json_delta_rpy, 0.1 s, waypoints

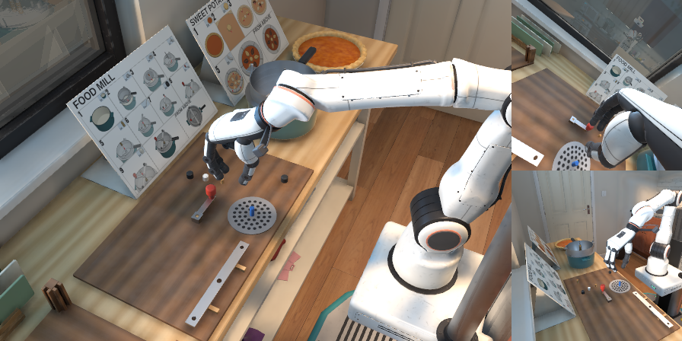R 513 148 171, 2 -1 -100, 100 0 2, 34, tips 21 39 176, 34 94 178, 9 94 178, -14 57 93, -31 56 85. Camera 67 851 999, 34 -63 -70, -88 -47 -1

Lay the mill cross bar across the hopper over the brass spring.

{"arm": {"position": {"x": -8.7, "y": 29.1, "z": -10.2}, "rotation": {"roll": 0.5, "pitch": 0.0, "yaw": -0.1}, "thumb": {"thumb_x": 0.1, "thumb_y": -0.2, "thumb_z": 0.0}, "index": {"index_x": -0.6, "index_y": 0.1, "index_z": -0.6}, "middle": {"middle_x": 0.0, "middle_y": 0.1, "middle_z": 0.0}, "ring": {"ring_x": -0.1, "ring_y": -0.2, "ring_z": 0.0}, "little": {"little_x": 0.1, "little_y": 0.1, "little_z": -0.3}}}
